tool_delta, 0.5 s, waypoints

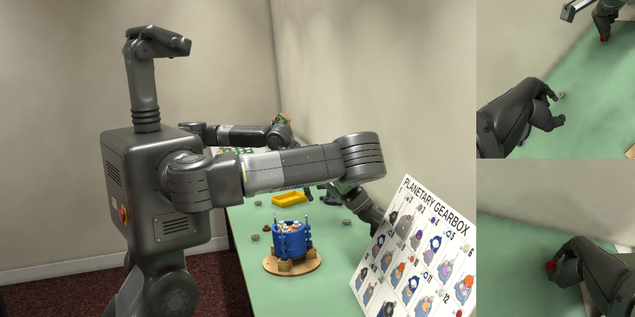R 323 602 1206, 2 100 -1, 90 -3 -44, 11, tips 15 29 124, 15 66 125, 7 44 72, -10 40 64, -21 39 58. L 187 525 1478, 0 100 -1, -98 0 18, 20, tips 15 -22 124, 15 -71 126, 7 -44 74, -10 -41 66, -22 -39 59. Base. Camera 628, -3 24 97, 99 12 0

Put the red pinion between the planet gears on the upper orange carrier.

R500501490500500500489t501507499i501494499m500500494r500501496l500501496 L500500500t500500500i500500500m500500500r500500499l500500500 B500500500
